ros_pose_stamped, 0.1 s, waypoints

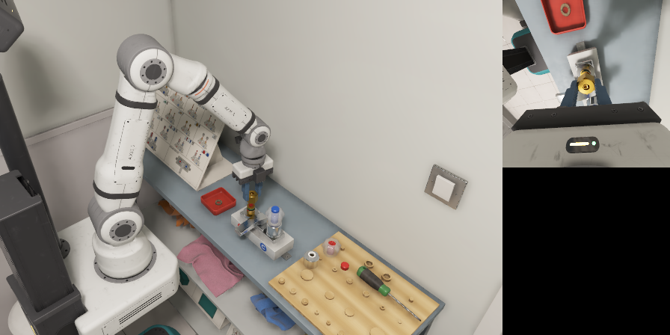R 445 -85 986, -1 0 -100, 98 -19 -1, 31. Base. Camera -249 -807 1873, 54 57 -62, 74 -68 2
pose: {position: {x: 0.4454, y: -0.0850, z: 0.9862}, orientation: {x: -0.770, y: -0.638, z: 0.004, w: 0.003}}
gripper: {position: 0.0314}
base: {forward: 0.0000, left: 0.0000, turn_left: 0.000}

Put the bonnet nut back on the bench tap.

pose: {position: {x: 0.4454, y: -0.0850, z: 0.9802}, orientation: {x: -0.733, y: -0.680, z: 0.004, w: 0.002}}
gripper: {position: 0.0002}
base: {forward: 0.0002, left: 0.0000, turn_left: 0.000}
